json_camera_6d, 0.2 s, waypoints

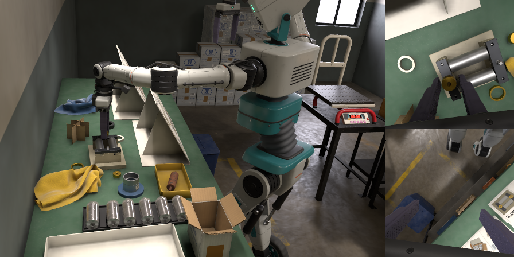R 154 -434 1810, -9 90 43, -67 26 -70, 128. L -348 19 1478, -9 90 43, 7 43 -90, 39. Base. Camera 769, 9 -90 -43
{"right": {"position": [0.154, -0.434, 1.810], "rotation": [0.738, 0.349, -0.577, -0.669, 0.264, -0.695], "gripper": 0.128}, "left": {"position": [-0.348, 0.019, 1.478], "rotation": [0.994, 0.048, 0.099, 0.068, 0.434, -0.898], "gripper": 0.039}, "base": [0.000, 0.000, 0.000]}

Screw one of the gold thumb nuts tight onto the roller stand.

{"right": {"position": [0.154, -0.434, 1.810], "rotation": [0.738, 0.349, -0.577, -0.669, 0.264, -0.695], "gripper": 0.128}, "left": {"position": [-0.348, 0.019, 1.478], "rotation": [0.854, -0.156, 0.496, 0.513, 0.410, -0.754], "gripper": 0.039}, "base": [0.000, 0.000, 0.000]}
